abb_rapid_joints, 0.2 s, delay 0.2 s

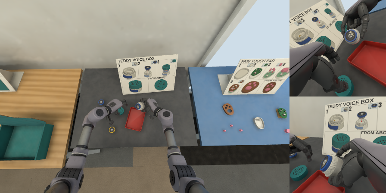R joints 4 -10 53 -109 35 126, 472 45 83, 0 69 -73, 98 16 15, 33, tips 15 13 124, 23 78 126, 5 45 63, -12 43 56, -28 40 51. L joints -3 14 75 -122 45 121, 439 186 74, 5 -16 -99, -84 53 -13, 63, tips 15 -8 124, 24 -87 125, 5 -86 126, -11 -40 66, -27 -38 59. Torso joints 646. Base. Camera 216 4 933, 36 3 -93, 8 -100 0
T_ROB_R: MoveAbsJ [4.4,-9.9,53.5,-108.9,34.9,126.4], vmax, fine, tool0;
T_ROB_R: g_MoveTo 33.2;
T_ROB_R: Set_thumb [14.7,13.3,124.4];
T_ROB_R: Set_index [23.3,78.4,125.6];
T_ROB_R: Set_middle [5.0,44.7,63.1];
T_ROB_R: Set_ring [-11.8,42.8,56.1];
T_ROB_R: Set_little [-27.7,40.1,50.6];
T_ROB_L: MoveAbsJ [-3.5,13.8,75.1,-122.1,44.9,121.3], vmax, fine, tool0;
T_ROB_L: g_MoveTo 63.0;
T_ROB_L: Set_thumb [15.3,-8.5,124.4];
T_ROB_L: Set_index [24.1,-86.6,125.5];
T_ROB_L: Set_middle [5.0,-86.4,125.7];
T_ROB_L: Set_ring [-11.3,-40.0,65.6];
T_ROB_L: Set_little [-27.0,-37.5,59.5];
Set_torso [645.9];
Set_base [0.0,0.0,0.0];

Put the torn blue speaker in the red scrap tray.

T_ROB_R: MoveAbsJ [4.4,-9.9,53.6,-108.9,34.9,126.5], vmax, fine, tool0;
T_ROB_R: g_MoveTo 18.3;
T_ROB_R: Set_thumb [20.7,50.2,114.4];
T_ROB_R: Set_index [20.4,43.0,113.8];
T_ROB_R: Set_ring [-11.6,42.4,56.1];
T_ROB_R: Set_little [-27.4,39.7,51.0];
T_ROB_L: MoveAbsJ [-5.9,9.8,71.9,-95.1,43.8,99.9], vmax, fine, tool0;
T_ROB_L: g_MoveTo 62.6;
T_ROB_L: Set_thumb [15.3,-8.4,124.4];
T_ROB_L: Set_index [24.1,-85.7,125.5];
T_ROB_L: Set_middle [5.0,-85.0,125.2];
T_ROB_L: Set_ring [-11.6,-40.6,65.3];
T_ROB_L: Set_little [-27.3,-37.5,59.6];
